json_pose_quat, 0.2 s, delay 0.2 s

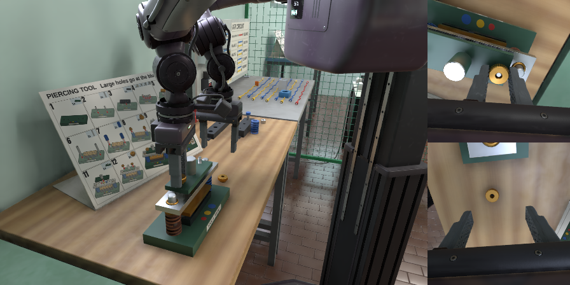R 269 -153 107, 0 0 -100, 85 -52 0, 72. L 391 44 133, 0 0 -100, 35 94 0, 26. Base. Camera 422 571 427, -17 -90 -39, -98 19 0
{"right": {"position": [0.269, -0.153, 0.107], "rotation": [0.000, 0.873, 0.488, 0.002], "gripper": 0.072}, "left": {"position": [0.391, 0.044, 0.133], "rotation": [0.001, 0.177, 0.984, 0.000], "gripper": 0.026}, "base": [0.000, 0.000, 0.000]}

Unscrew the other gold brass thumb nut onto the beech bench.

{"left": {"position": [0.390, 0.044, 0.132], "rotation": [-0.001, 0.458, 0.889, 0.001], "gripper": 0.037}}
